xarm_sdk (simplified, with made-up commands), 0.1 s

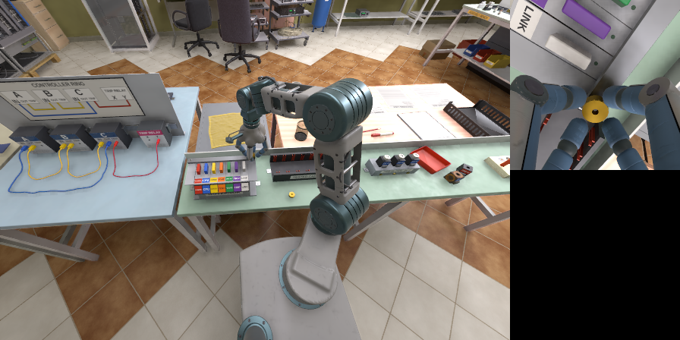R 521 114 163, 0 0 -100, 97 -25 0, 30, tips 0 -25 156, 24 0 158, 0 24 157, -24 0 157. Base. Camera 13 155 738, 59 -6 -81, -10 -99 0
arm.set_servo_cartesian([521.2, 114.3, 163.1, 179.9, 0.1, 75.8])
arm.set_gripper_position(158)
arm.move_thumb(0.0, -25.0, 156.2)
arm.move_index(24.2, 0.0, 157.6)
arm.move_middle(0.0, 23.8, 157.4)
arm.move_ring(-23.8, 0.0, 156.5)
base.move(0.0, 0.0, 0.0)

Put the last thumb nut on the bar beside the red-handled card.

arm.set_servo_cartesian([521.3, 114.7, 163.2, 179.9, -0.1, 75.6])
arm.set_gripper_position(179)
arm.move_thumb(0.0, -26.0, 157.2)
arm.move_index(27.7, 0.0, 157.6)
arm.move_middle(0.0, 27.1, 157.3)
arm.move_ring(-26.8, 0.0, 157.5)
